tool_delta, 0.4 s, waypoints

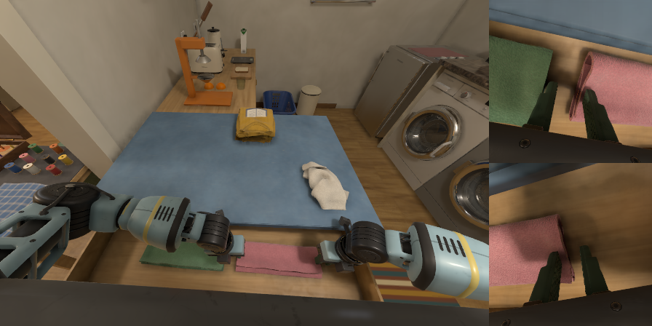R 258 625 129, -17 99 1, 98 17 -6, 24. L -40 628 149, 17 99 0, 98 -17 -5, 32. Base. Head 3 48. Camera 1334, 0 74 67, 100 0 0

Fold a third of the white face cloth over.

R500504463489500500513 L500498463511500500502
